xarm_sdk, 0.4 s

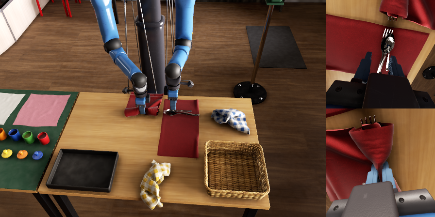R 385 9 20, 0 0 -100, 100 1 0, 12. L 397 181 93, 0 0 -100, -100 0 0, 40. Base. Camera 1457 268 1156, -69 -9 -72, -10 99 -3
right.set_servo_cartesian([385.3, 9.3, 19.5, -180.0, -0.2, 90.4])
right.set_gripper_position(107)
left.set_servo_cartesian([396.7, 180.7, 92.9, -180.0, 0.0, -89.8])
left.set_gripper_position(358)
base.move(0.0, 0.0, 0.0)

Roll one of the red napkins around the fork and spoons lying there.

right.set_servo_cartesian([384.8, 9.3, 40.7, -180.0, -0.1, 90.4])
right.set_gripper_position(74)
left.set_servo_cartesian([396.8, 180.8, 115.1, -180.0, 0.0, -89.8])
base.move(-0.1, -0.1, 0.0)
